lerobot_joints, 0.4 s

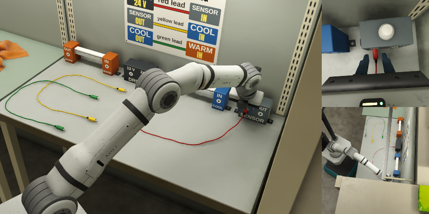R joints 3 51 58 14 49 -34, 842 2 64, 39 16 -91, 41 -91 1, 32. Torso joints 376. Camera -119 -626 917, 52 60 -61, 78 -63 4
{"j1.pos": 2.9, "j2.pos": 50.8, "j3.pos": 57.9, "j4.pos": 13.9, "j5.pos": 49.4, "j6.pos": -33.9, "grip.pos": 29, "t1.pos": 376.1}

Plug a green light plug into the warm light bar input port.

{"j1.pos": -2.5, "j2.pos": 41.1, "j3.pos": 73.6, "j4.pos": 7.2, "j5.pos": 41.0, "j6.pos": -16.8, "grip.pos": 29, "t1.pos": 376.1}
